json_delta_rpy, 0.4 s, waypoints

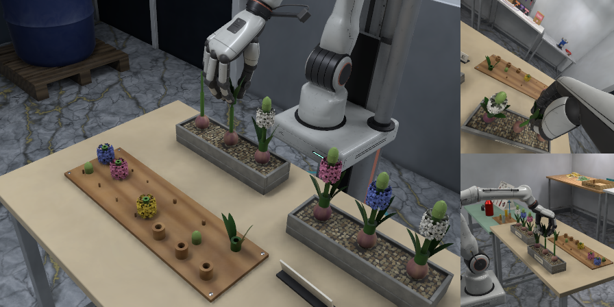R 499 48 201, -1 0 -100, 100 -9 -1, 12, tips 21 50 176, 30 82 178, 6 84 178, -18 78 173, -40 81 155. Base. Camera 1207 818 764, -55 -60 -58, -75 66 3

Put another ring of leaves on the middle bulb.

{"arm": {"position": {"x": 0.0, "y": 0.0, "z": -55.0}, "rotation": {"roll": 0.1, "pitch": -0.4, "yaw": 0.0}, "grip": 0.00, "thumb": {"thumb_x": 1.3, "thumb_y": 7.3, "thumb_z": -2.3}, "index": {"index_x": -0.5, "index_y": -4.4, "index_z": -1.4}, "middle": {"middle_x": 0.2, "middle_y": -2.6, "middle_z": -1.3}, "ring": {"ring_x": 0.0, "ring_y": 0.8, "ring_z": 0.0}, "little": {"little_x": 0.1, "little_y": 0.0, "little_z": 0.0}}, "base": {"forward": 0.3, "left": 0.0, "turn_left": 0.0}}
